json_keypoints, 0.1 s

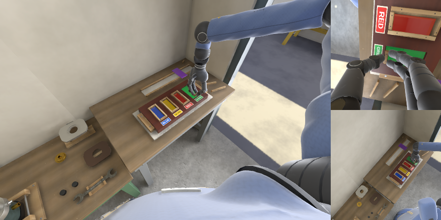R 696 -357 78, -11 -3 -99, 85 51 -11, 5, tips 0 -14 176, 15 15 178, -15 12 178. Base. Head -13 53. Camera 129 -24 734, 58 -13 -80, -23 -97 0
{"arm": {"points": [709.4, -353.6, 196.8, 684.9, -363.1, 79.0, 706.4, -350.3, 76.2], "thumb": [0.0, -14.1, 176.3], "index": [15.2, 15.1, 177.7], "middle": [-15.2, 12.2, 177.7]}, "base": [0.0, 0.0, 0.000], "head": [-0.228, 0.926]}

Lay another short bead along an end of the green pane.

{"arm": {"points": [710.9, -353.6, 191.1, 688.6, -361.9, 73.0, 705.6, -351.6, 70.8], "thumb": [0.0, -5.1, 172.7], "index": [15.2, 8.6, 175.5], "middle": [-15.2, 5.7, 175.2]}, "head": [-0.228, 0.924]}
